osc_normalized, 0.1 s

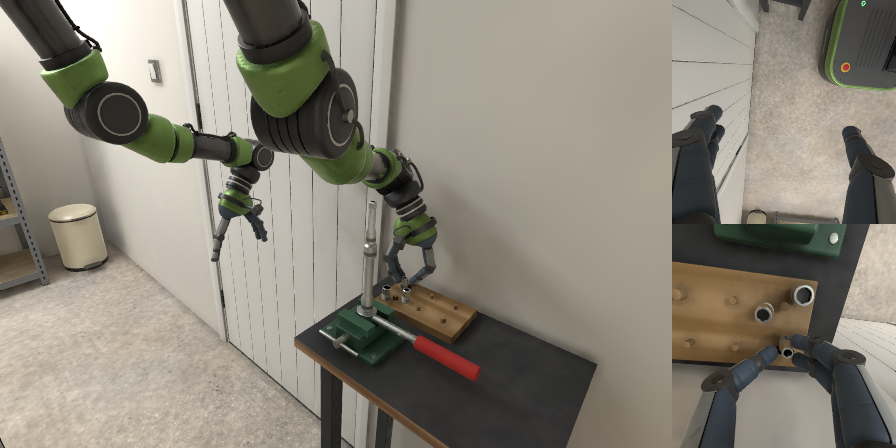R 597 -196 52, -1 5 -100, -13 99 5, 14, tips 0 -15 145, 12 15 147, -12 15 147. L 477 221 44, 0 0 -100, -100 0 0, 126, tips 0 75 145, 12 -74 147, -12 -74 147. Base. Camera -61 -494 485, 73 55 -40, 61 -80 1

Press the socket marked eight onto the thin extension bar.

[0.000, 0.000, 0.000, 0.000, 0.000, 0.000, 0.92, 0.000, 0.011, 0.000, 0.000, -0.011, 0.000, 0.000, -0.013, 0.000, 0.000, 0.000, 0.000, 0.000, 0.000, 0.000, -1.00, 0.000, 0.000, 0.000, 0.000, 0.000, 0.000, 0.000, 0.000, 0.000, 0.000, 0.000, 0.000]
